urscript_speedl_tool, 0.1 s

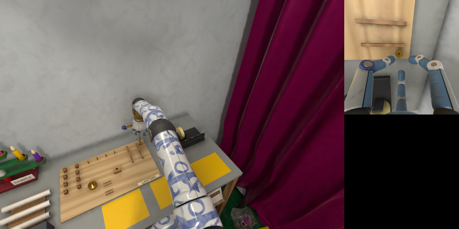R -196 768 706, -12 99 8, 0 -8 100, 35, tips 0 -25 147, 22 13 147, -23 13 146. Base. Camera 857, 0 65 76, 100 0 0

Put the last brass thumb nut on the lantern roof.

speedl(in_tool([0.006, -0.007, 0.013, 0.00, 0.00, 0.00]), a=5)
rq_move(192)
set_thumb([0.000, 0.000, 0.000])
set_index([0.000, 0.000, 0.000])
set_middle([0.000, 0.000, 0.000])
set_base([0.000, 0.000, 0.00])
